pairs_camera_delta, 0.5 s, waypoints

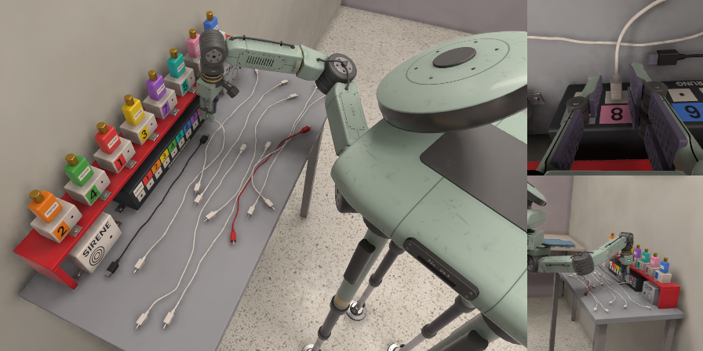R -167 -202 1183, -14 54 83, -44 72 -54, 28. Base. Camera 894, 0 -60 -80

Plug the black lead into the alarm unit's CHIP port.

position x=+20 y=+2 z=-19 rotation rx=+0.3 ry=+14.8 rz=+20.0
